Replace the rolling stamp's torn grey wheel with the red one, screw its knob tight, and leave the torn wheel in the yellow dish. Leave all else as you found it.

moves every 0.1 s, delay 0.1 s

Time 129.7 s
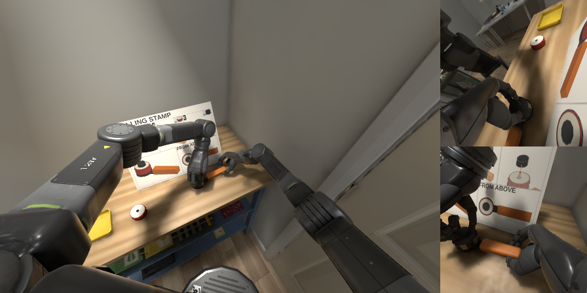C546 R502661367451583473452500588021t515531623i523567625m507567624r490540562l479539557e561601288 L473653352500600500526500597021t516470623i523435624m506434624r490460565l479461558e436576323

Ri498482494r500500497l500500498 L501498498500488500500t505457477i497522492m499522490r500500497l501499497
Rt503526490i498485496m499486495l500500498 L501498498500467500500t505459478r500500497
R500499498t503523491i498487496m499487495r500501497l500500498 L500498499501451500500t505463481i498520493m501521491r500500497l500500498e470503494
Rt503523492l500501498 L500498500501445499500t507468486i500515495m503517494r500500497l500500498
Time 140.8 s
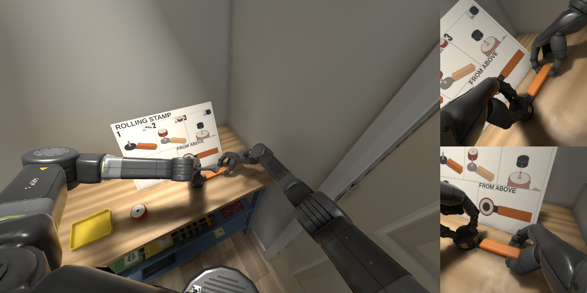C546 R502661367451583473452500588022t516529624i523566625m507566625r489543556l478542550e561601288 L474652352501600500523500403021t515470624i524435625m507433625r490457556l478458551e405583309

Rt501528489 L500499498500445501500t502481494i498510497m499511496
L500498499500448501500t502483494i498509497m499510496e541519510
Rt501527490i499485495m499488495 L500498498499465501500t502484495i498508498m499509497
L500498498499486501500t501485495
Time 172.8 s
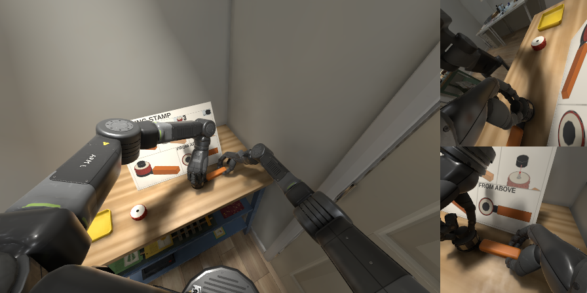C546 R502661367451583473452500588022t515528624i524566625m507566625r489543556l478542550e560601288 L473652351500600500526500597025t515474624i524435626m506433625r490460566l479460559e436573324

hold
L500499499500486500500t502477492i498513496m500511496r500500497
L501499499500465500500r500500497l501499498e483503497
Rt503524491i499487495m499490496 L500498499500450500500t502478493m499511496l501499498
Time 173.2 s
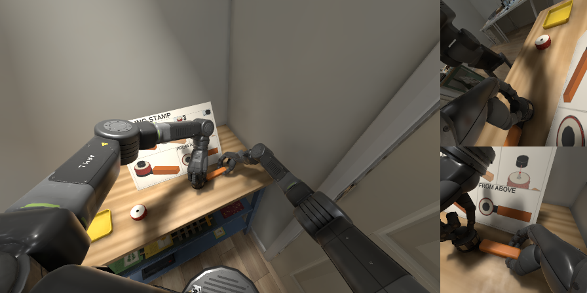C546 R502661367451583473452500588022t515528624i523566625m506566625r489543556l478542550e560601288 L473652351500600500504500600022t515472624i524436625m507434625r490460562l479460556e432573323

Rt502518494i499490497m500493498 L500498499500446500500t503477493i498513496m499512496r500500497l501499498
Rt503520493i499489496m500492497 L500498499500446499500t503478493l500500498e456500487
Rt502519494i499490497 L501498499500446499500t503480494i498512497m500510497r500499497l500500498
Rt503524491i498488496m499490496 L501498499500445499500t503483495i498510497m500508497l500500498
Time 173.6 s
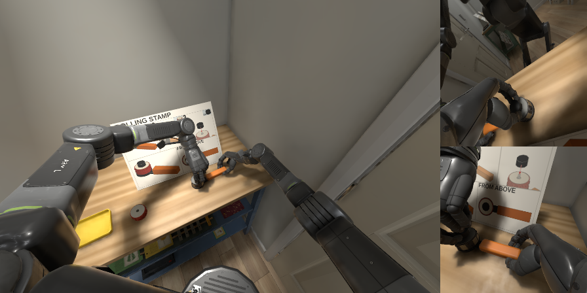C546 R502661367451583473452500588023t515528624i524566625m507566625r489543556l478542550e561601288 L473652351499600500439500580022t514472624i525437625m506434625r490460559l479459554e419574320

Rt502522492m499491497 L501498499500446499500t503486497i498508498m500507498r500499498l500499498e455494477
Rt503525491i498487496m499490496 L501498499500447500500t502489497i498507498m500505498r500499498
Rt503524492m500490497 L501498499500450500500t502491498i498505498m500504499
Rt503525491m500490496 L501498499501456500500t502493498i499504499m500503499r499499499e479480489
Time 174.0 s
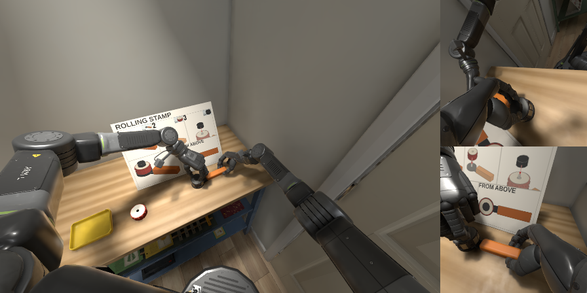C546 R502661367451583473452500588022t515528624i523566625m506566624r489543556l478542550e561601288 L474652351499600500400499506023t515473624i524436626m506434625r490459556l478458551e399570309

L501498499501467499500t502492498r499498500
Rt502524492 L501498499500476499500t502489497i499507498m500505498
L501499499500480500500t503484496i498509497m500507497r500499500e499483502
L501499499500480500500t503482495i498510497m500508497e503480505
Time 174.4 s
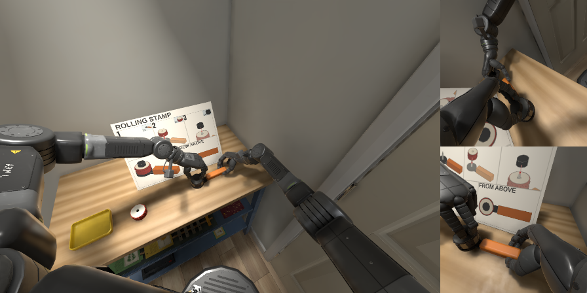C546 R502661367451583473452500588022t516528624i523566625m507566624r489543556l478542550e561601288 L474651351499600500406500466023t515473624i524436625m506434625r490457556l478458551e396562309

Rt502523492i499488496m499491497 L501498498500481500500t503480494i498510497m500509497
L501498497499479500500
L501499497500476500500
L500499499500474500500t503482495
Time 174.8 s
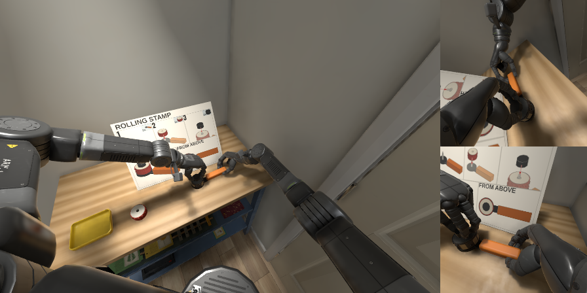C546 R502661367451583473452500588022t515528624i523566625m506566625r489543556l478542550e561601288 L474652351500600499420499440022t515472624i524436626m506434625r490457556l478458551e394562307

L500498500501473500500
Rt502524492 L500499500500467500500t503484496i498510497m499509497e501521496
Rt501522493 L501499500500456500500t503485496i498509497m499508497
Rt502525491i498487496m500490496 L501498500500448500500t503487496m500507497
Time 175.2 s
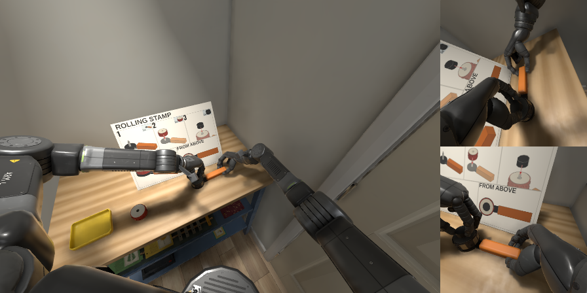C546 R502661367451583473452500588022t515528624i523566625m506566625r489543556l478542550e561601288 L474651351500600499458499409022t515472624i524436626m506434625r490457556l478458551e394572306

Rt502529489i498485495m500488495 L501498499501446500500t502488497i498508498m500506498e527524513
Rt503532487i498483495m499487495 L501498499500446501500
Ri498483494 L500498499500445501500t501486497
L500499498500445501500t501486496i498509497e543522515
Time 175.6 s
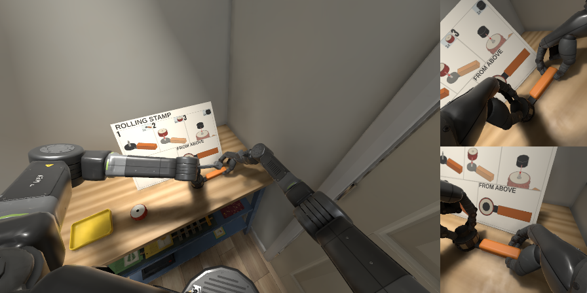C546 R502661367451583473452500588022t515529624i523566625m507566625r489543556l478542550e561601288 L474651351501600500525500403023t516473624i524436626m506434625r490457556l478458551e403580310

Rt502527490i498486495m499489496 L500500498500446501500
Rt503529489i498485495m500488496 L500499498499457501500t500488497i499508498
Rt502528489 L500498498499478501500i499507498m500505498
Rm500489496 L500495499t500487497i499508498
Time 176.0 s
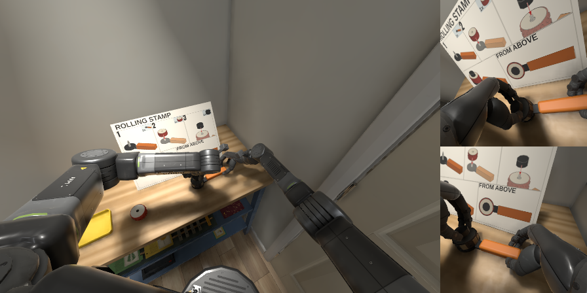C546 R502661367451583473452500588022t515529624i523566625m507566625r489543556l478542550e560601288 L473651351500600500581500441023t516473624i524436626m506435625r490457556l478458551e419589314

Rt502527490i499486496 L500493499
L500494499500500500500
Rt501519494i499490497m499493498 Lt501488497i498507498
Rt501517495i499491497m499494498 L501498499t501489497i498506498
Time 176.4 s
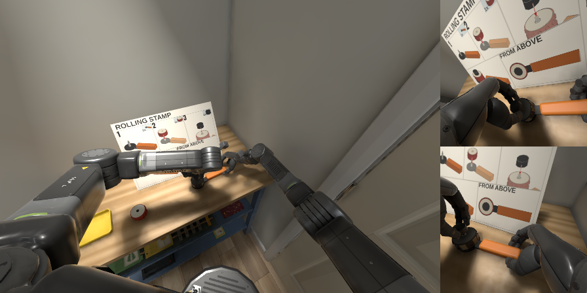C546 R502661367451583473452500588022t515529624i524566625m507566625r489543556l478542550e561601288 L473649351500600500581500441022t515473624i524437626m506434625r490457556l478458551e420589314

Rt501516495 Lt501490497m500504498
Rt502519494i499490497m499493497
L496497494t501487497i499507498m500505499
Rt502522493i498489497m500491497 L487494485t502481495i499510497m500508498e484495496
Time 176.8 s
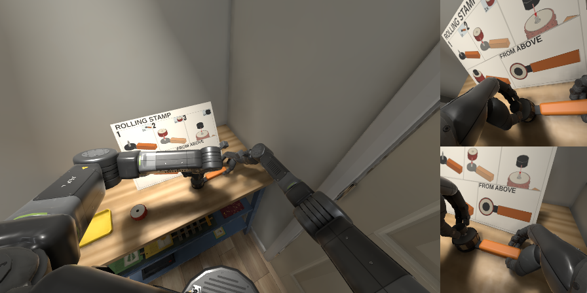C546 R502661367451583473452500588023t515528624i524566625m506566624r489543556l478542550e560601288 L473649351500600500581500441023t515473624i524437625m506434625r490457556l478458551e419588314

Rt502524492i498488496m500490497 L476496475t502476492i498512496m500510496
Rt502525491i498487496 L467503467t502477493
L470515469t502481494i498511496m500509496
L480528480t502483495i498510497m500508497
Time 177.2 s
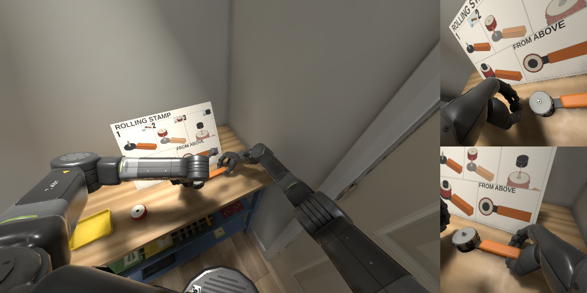C546 R502661367451583473452500588022t515529624i523566625m507566625r489543556l478542550e561601288 L461651339500600500581500441021t515472624i524437625m506435625r490457556l478458551e407588308

L491532490t502484496i498509498m500507498e496509492
Rt503523492 L498525496t501486496i498508498
Ri499488496 L501514499m500506498
Lt501489497i499507498m500505498
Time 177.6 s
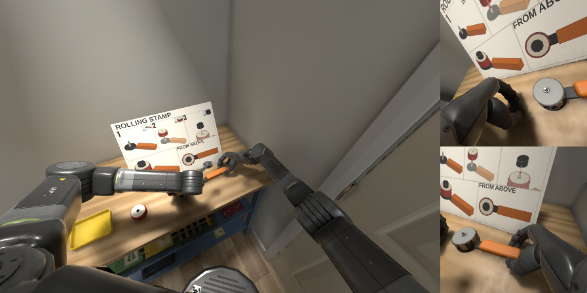C546 R502661367451583473452500588022t515529624i523566625m507566625r489543556l478542550e561601288 L459662337500600500581500441022t515472624i524436626m506434625r490457556l478458551e406592306

Rt502522492 Lt501490498
Rm499491497 Lt501490498i499506498m501504499
Lt501489497
Lt500494498i499503499m500502499
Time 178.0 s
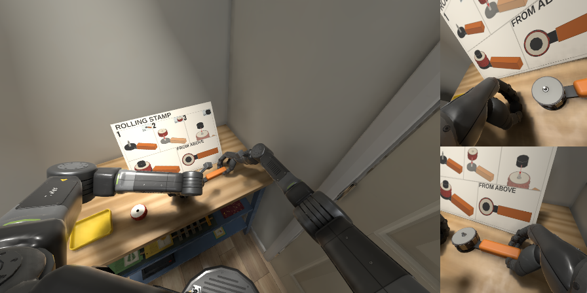C546 R502661367451583473452500588022t515528624i524566625m507566625r489543556l478542550e561601288 L459662337500600500581500441022t515473624i524437625m506434625r490457556l478458551e406592306

Lt500499500i500500501m499500500
Lt500501500i500499500m499499500
Lt500501500i500498500m500498500
Lt500502500i500497500m500498500
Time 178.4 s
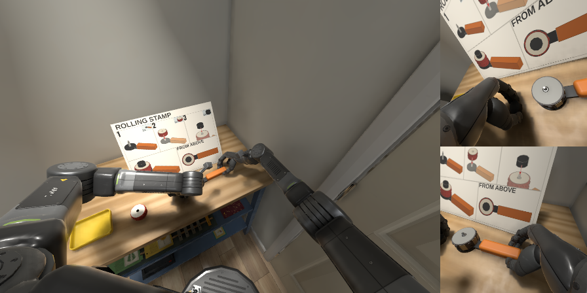C546 R502661367451583473452500588022t515528624i524566625m507566625r489543556l478542550e561601288 L459662337500600500581500441026t515475624i524435626m505433625r490457556l478458551e406592306

Lt500502500i500497500m500497500
Lt500508500i500488499m500492500r500501502l500501501
Lt500513500i500480499m501486500r500503504l501503503
Rt503523492m499490496 Lt500517500i499479499m501483500r500502506l501502505
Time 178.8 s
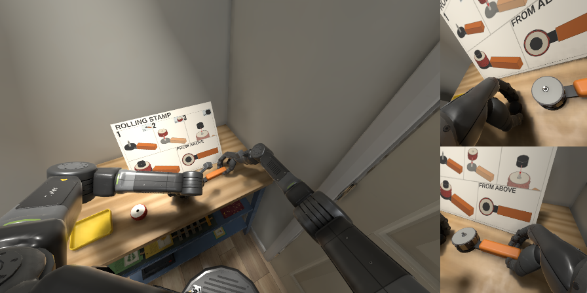C546 R502661367451583473452500588022t515528624i524566625m507566625r489543556l478542550e561601288 L459662337500600500581500441037t515479624i524428625m505427625r490458557l478459552e406592306

Lt500515500i500485500m501484500r500501504l500501503
Lm500491500r500500503l500500502
Lr500500502l500500502
Rt503527490i498486496m499488496 Lr500500502
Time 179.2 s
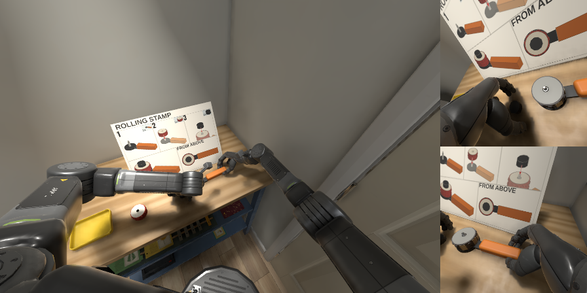C546 R502661367451583473452500588022t515528624i524566625m506566625r489543556l478542550e561601288 L459662337500600500581500441072t515496624i524409625m506410625r490460563l478461557e406592306

Rt504531488i498484495m499487495 Lr500500502
Rt504534486i498482494m499485494 Lr500500502l500500502
Rt505533486i498483494 Lr500500502
Rt504529488i498484495m499487495 L501495499
Rt503522493i498489497m500491497 L501487499l501500501
Rt503521493 L500476499
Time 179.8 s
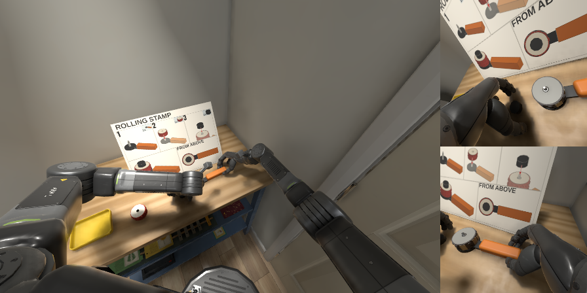C546 R502661367451583473452500588022t515529624i524566625m506566625r489543556l478542550e561601288 L459661337500600500581500441072t515497624i524409625m506410625r490460566l478461559e406592306

Rt503523492i498488496m500490496 L500467499
Rt502518495i499490497m499493498 L504465502500499500500
Rt502517495 L511468508500497500500e509489512
L519477515500495500500e520493516
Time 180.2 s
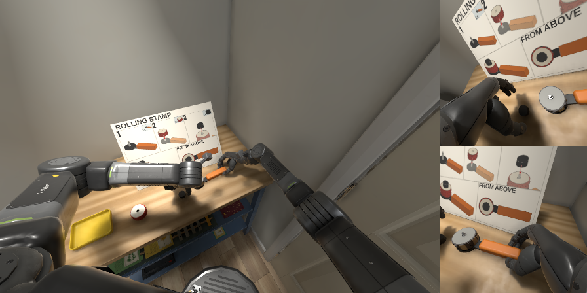C546 R502661367451583473452500588023t515528624i524566625m506566625r489543556l478542550e561601288 L460648338500600500581500442072t515497624i524409625m506410625r490460566l479461560e404588307

L524487521500493501500e529493520
Rt503520494m500492497 L527497524500493500500e534494520
Rt503522493i498489497m500491497 L527504524500493500500e534499516
Rt503524492i498488496m500490497 L521514518500494500500
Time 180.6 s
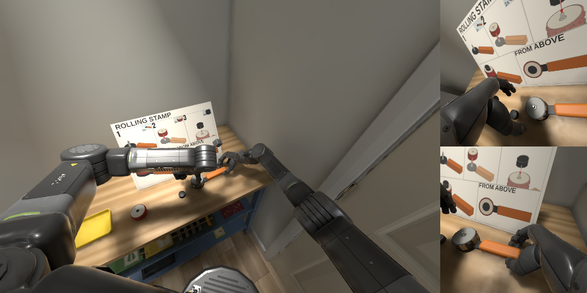C546 R502661367451583473452500588023t515528624i524566625m507566625r489543556l478542550e561601288 L471645348500600500587500451072t515497624i524409625m506410625r490460566l479461560e418584316

Rt503522493m499491497 L511525509
L503529502501499500500
Ri499489497 L501523499
Rt503525491i498487496m499490496 L501513499
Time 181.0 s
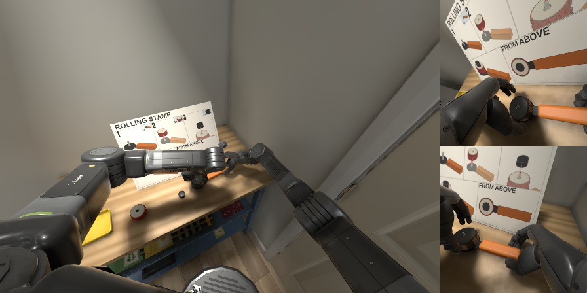C546 R502661367451583473452500588022t515528624i523566625m506566625r489543556l478542550e561601288 L473654351500600500589500454072t515497624i524409625m506410625r490460566l479461560e423589316

Rt503528489i498486495m499488495 L501505499
Rt504531487i498484494m499487494
Rt504531487
Rt504532486i498483494m500486494
Rt504532487 Lt500494500i500506500m500506500
Rt504531488m500486495 Lt500488500i500512500m500511500
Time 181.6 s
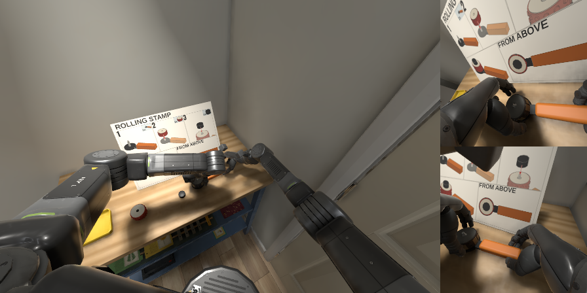C546 R502661367451583473452500588022t515529624i523566625m506566624r489543556l478542550e561601288 L474657351500600500589500454072t515497624i524409625m506410625r490460566l479461560e424590315

Rt503524492i499487496m499490497 Lt500493500i499504500m500503500
Rt502520493i499489497m499492497 Lt501477497i499511499m500510498r500500498l500500498
Rt502519494i499490497 Lt500501500i500503500m500503500r500501500l500499500
Rt502519494m499492497 Lt501489499i500507500m500507499r500500499l500500499
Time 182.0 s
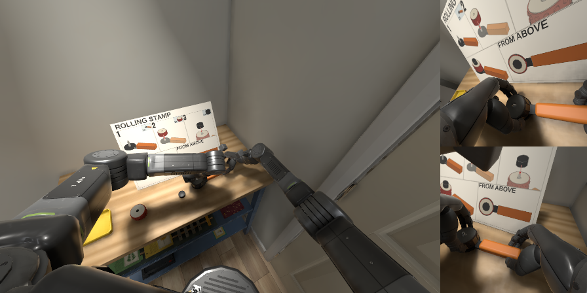C546 R502661367451583473452500588022t515529624i523566625m506566625r489543556l478542550e561601288 L474657351500600500589500454052t515485624i524418625m506418625r490460565l479461559e424590315

Rt502518494 Lt502470493i499517498m500515497r500499498l500500498
Rt502519494 Lt505452483i498524495m500521493r500500497
Rt502521493i499489497 L501494499t504457486i498521496m500519495r500500497l501500497
Rt503524492i499488496m500490497 L501485499t504461488i498522496m499520495r500500497
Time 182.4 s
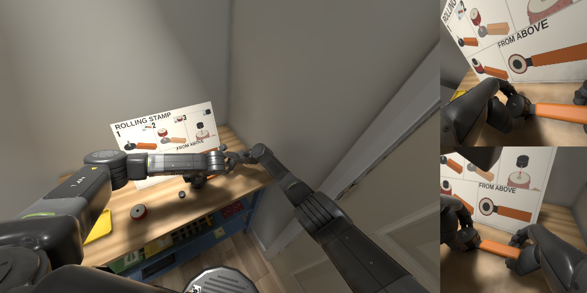C546 R502661367451583473452500588023t515528624i523566625m506566624r489543556l478542550e561601288 L474657351500600500589500454050t515485624i524420625m506420625r490459563l479461557e424590315

Rt503527490i498486495m500489496 L499471498t503469492i498518497m499517496r500500497l501499498e494486505
Rt502525491i498487496m500490496 L495458496t502477495i498514498m500513497r500500497l500499498e490474508
L483460490500499500500t501484498i498510499m500509499l500500498e480465507
Rt503528489i498486495m499488495 L466478480500498500500t500488498i498508499m500506499r500499497l500500498e467471497
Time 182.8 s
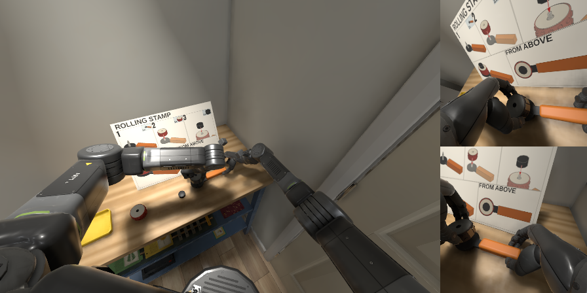C546 R502661367451583473452500588022t515528624i523566625m507566625r489543556l478542550e561601288 L473647350500600500589500453050t516485624i525420625m506421625r490460560l479460554e421585317

Rt503525491i499487496m499490496 L455495473499498500500t499491499i499506500m500504500l500499498e458484486
L450502471499497500500t499492500i499504500m500503500e454492478
L451503472r499499499e456494474
Rt502524492i498488496m499491497 L450503472500498501500t501487499i499506500m500506499r499498499e456492470
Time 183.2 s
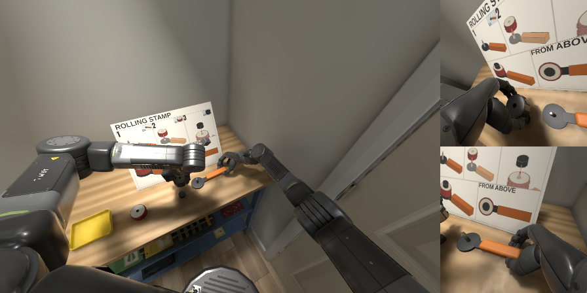C546 R502661367451583473452500588022t515528624i524566625m506566624r489543556l478542550e561601288 L454642340501600500590500457052t515487625i524420626m506420626r490459557l479459552e400576309

Rt502523492 L451503471500497501500t502480497i499509499m500509498e458489468
L452503471t502478496i499511499m500510498
Rm500491497 L452502472499498500500i499511498l500499499
L451502472499497500500t501481497
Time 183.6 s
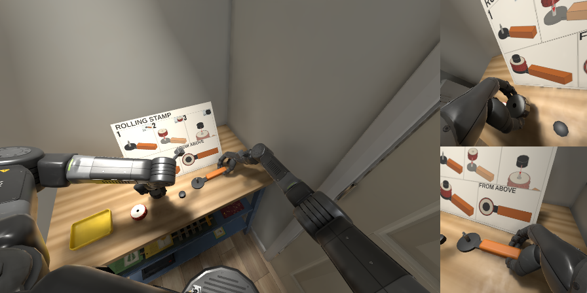C546 R502661367451583473452500588022t515528624i523566625m506566624r489543556l478542550e561601288 L433644328500600500591500459050t515486625i524420626m506420626r490457557l478459552e383570294

L451503472500497501500t501485498i499509499m500508498
L451503472500498501500t501487498i499508499m500507498r500500499
L452502472500498500500t501488498i499507499
L452502471500497500500t501487498m500506499
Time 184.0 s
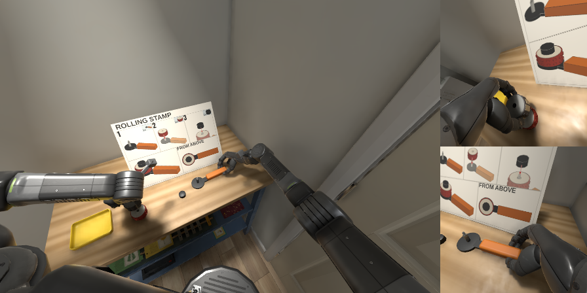C546 R503661367451583473452500588022t515528624i523566625m506566624r489543556l478542550e561601288 L412646317500600500593500463051t515486625i524420625m506421625r490457556l478458551e371562275

L451502471t501483498i499508499m500507499
L451502472500498500500t502479497i499509499m500508498
L456502474500498500500i499510499m500509498
L462501478500498501500
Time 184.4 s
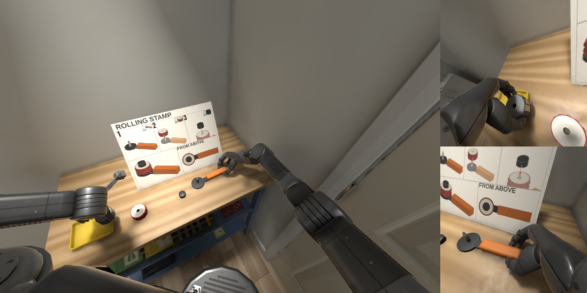C545 R503661368451583473452500588022t515528624i523566625m506566625r489543556l478542550e561601289 L391647305500600500594500466051t515486624i524421625m506421625r490457556l478458551e366550256

L474500485500498501500t501481497
hold
Lt501483497i499509499m500508498
L502499500
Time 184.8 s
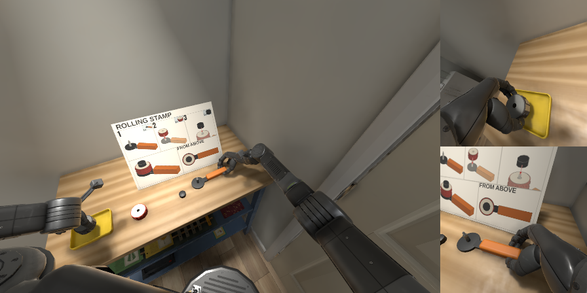C545 R503661368451583473452500588022t515528624i523566625m506566625r489543556l478542550e561601289 L382648300500600500595500468051t515486624i524421625m506421625r490457556l478458551e366546252

L501499500t501483498
hold
hold
L501498499501500500500t501483498i499508499m501507499
L501501500
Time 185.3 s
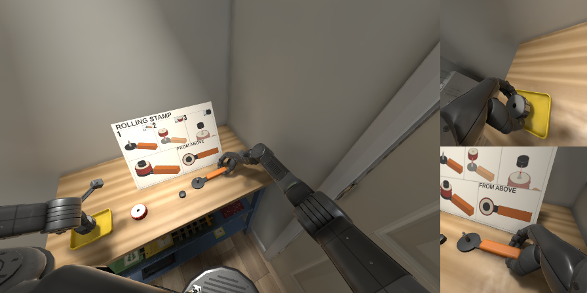C545 R503661368451583473452500588022t515528624i523566625m506566625r489543556l478542550e561601289 L382648300500600500595500468051t515486624i524421625m506421625r490457556l478458551e366546252

L500512501
Ri499489497 L500524503
L500524502
L500518501
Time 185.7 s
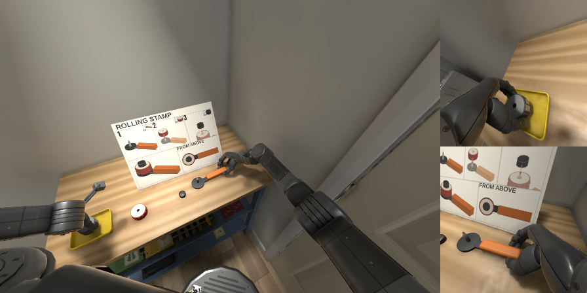C545 R503661368451583473452500588022t515529624i523566625m506566625r489543556l478542550e561601289 L382653301500600500595500468051t515486624i524421625m507421625r490457556l478458551e366549256

L500509499500500500500t501485498
Rt502522493
hold
Lt501484498
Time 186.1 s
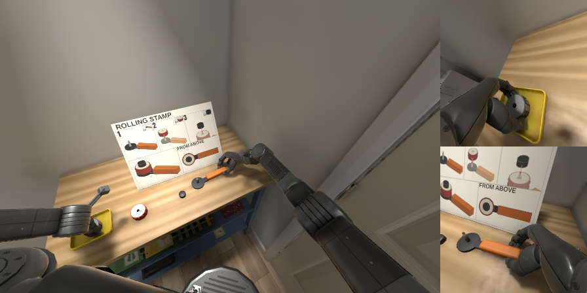C545 R503661368451583473452500588022t515529624i523566625m506566625r489543556l478542550e561601289 L382658301500600500595500467051t515486624i524421625m507421625r490457556l478458551e366552259

Rt502521493 Lt501488499i499506500m500505499
Lt500496500i500502500m500502500
Lt500501500i500499500m500499500
Lt500501500i500499500m500499500
Rt502523492 Lt500502500i500498500m500498500
Lt500502500i500498500m500497500
Lt500506500i500494500m500494500r500501501l500501501
Lr500503503l500500503
Lt500504500i499496500r500502506l500501503
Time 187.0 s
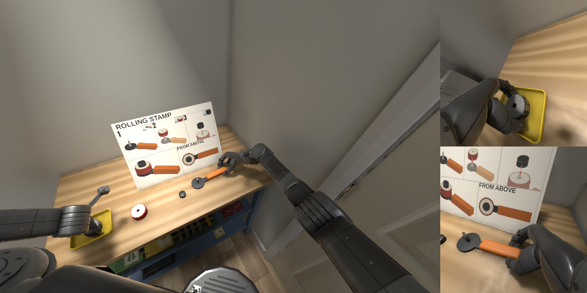C545 R503661368451583473452500588022t515529624i523566625m506566625r489543556l478542550e561601289 L382658301500600500595500468062t515492625i524415626m507415625r490458556l478458551e366552259

Lt500501500r500501504l501502506
L501497500r500500503
L501486500r500500502l500500503
L504475501r500500502l500500502
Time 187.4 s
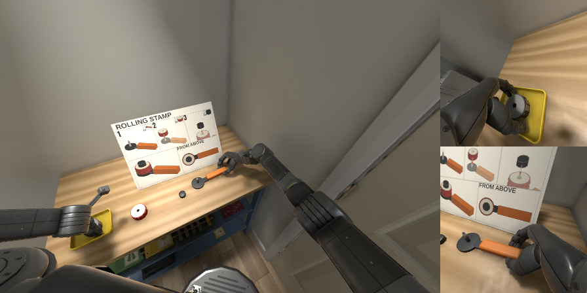C545 R503661368451583473452500588022t515529624i523566625m506566625r489543556l478542550e561601289 L382658301500600500595500467066t515494625i523413626m507413625r490460562l478461557e366551258

L518472506r500500502
L534478512r500500502l501501502
L547487518r500500502
L552496520r500500502
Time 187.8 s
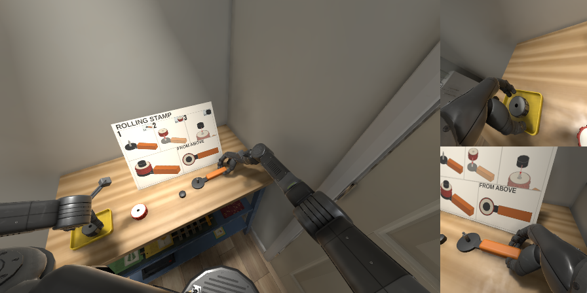C545 R503661368451583473452500588022t515529624i523566625m506566625r489543556l478542550e561601289 L391648305500600500595500468066t515494625i523413626m507413625r490460564l478461559e367553261

L554500521
L554501521
L546500518e521524544
L537500513e518517534
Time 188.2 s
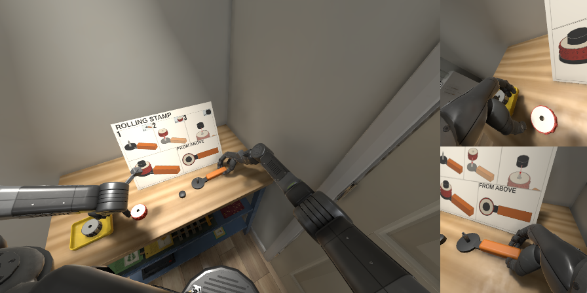C546 R503661367451583473452500588022t515529624i523566625m506566625r489543556l478542550e561601288 L413648313500600500595500468066t515494625i523413626m507413625r490460566l479461560e374566281

L520499507
L508500501
Rt503526491i499487496m499489496
Rt502522493i499488497m499490497
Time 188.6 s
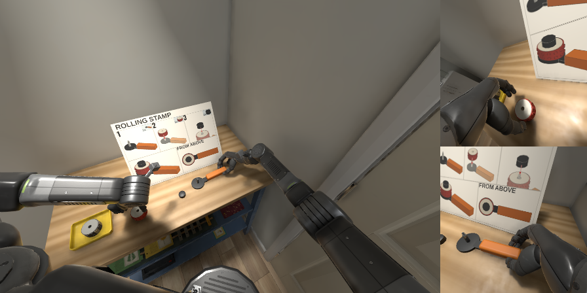C546 R502661367451583473452500588022t515529624i523566625m506566625r489543556l478542550e561601288 L420648316500600500595500468066t515494625i523413626m507413625r490460566l479461560e377569285

hold
Ri499489497
Rt502521493m500491497
Ri499490497
Rt502519494m500492497 L500501499t500503500i500497500m500497500
L499513499
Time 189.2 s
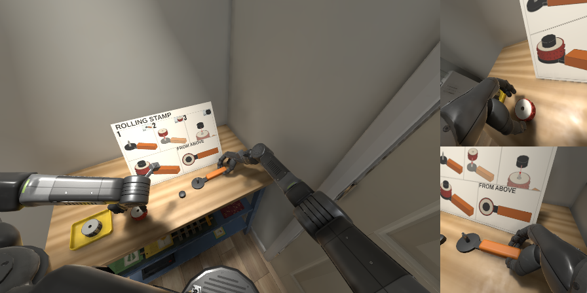C546 R503661368451583473452500588023t515528624i523566625m506566625r489543556l478542550e561601289 L420648316500600500595500468066t515494625i523413626m507413625r490460566l479461560e377569285

L499525499
L499527499
L500520500
L500509499
